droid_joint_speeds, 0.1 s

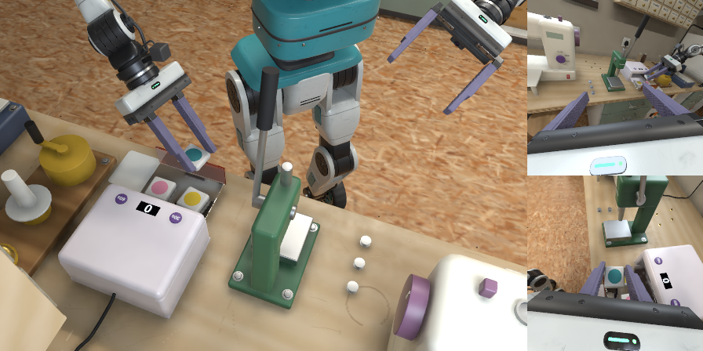R joints 54 129 -82 138 -61 23 -41, 315 -384 977, 58 31 -75, 47 -88 0, 47. L joints 19 36 -15 135 -100 65 4, 397 28 1083, 30 -89 -34, -83 -42 37, 128. Torso joints 392. Camera 861 -496 1643, -55 25 -80, 40 91 1

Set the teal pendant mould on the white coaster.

[0.69, 0.22, -0.64, -0.61, 0.54, 0.66, -1.10, 0.72, 0.01, 0.00, -0.01, 0.00, -0.01, 0.00, 0.01, 0.00, 0.000]
